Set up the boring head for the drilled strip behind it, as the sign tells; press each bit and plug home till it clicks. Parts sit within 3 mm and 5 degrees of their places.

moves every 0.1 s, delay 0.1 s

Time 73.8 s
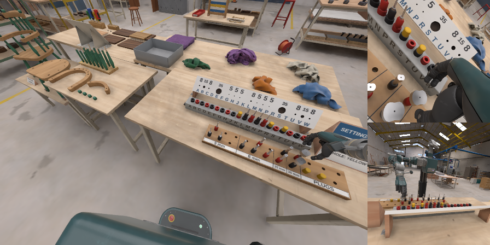C553 R636627310500600500519500598051t515513624i523580626m506580625r490541566l479539560e625555207

R497524499501500500500t500505500i500495500m501495500
R497533499t500505500i500495500
R498533500t500505500i500495500m500495500
R498529499t500504500i500494500m500495500
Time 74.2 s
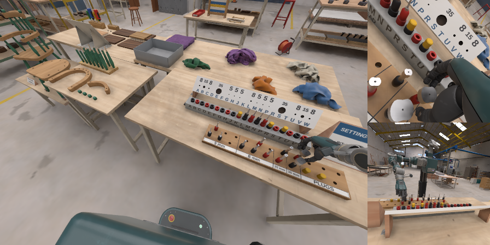C553 R635637310500600500519500598042t515518624i523575626m507575625r490541566l479539560e625556209

R498522499t500504500i500494500m500495500
R499513499t500504500i500494500m500495500
R499507500t500504500i500494500m500495500
Rt500504500i500494500m500495500
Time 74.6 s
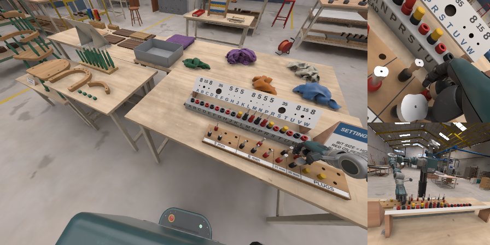C553 R635645310500600500519500598031t515523624i523568626m507569625r490541566l479539560e626558213

Rt500504500i500494500m500495500
R498499499t500505500i500494500m500495500
Rt499505500i500494500m500495500
Rt499505500i500494500m500495500
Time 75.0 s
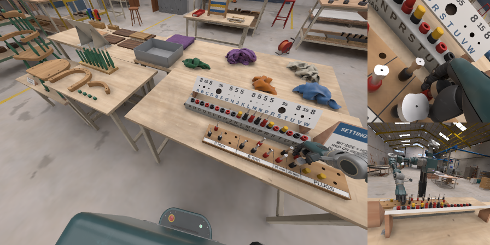C553 R635646310500600500519500598019t516528624i523560626m507562625r490541566l479539560e626558213

Rt500505500i500493500m500495500
Rt500500499i500499499m500495500
Rt501506498i499496498m500498499l500500499
Rt502514496i498492497m499495497r500500498l500500498
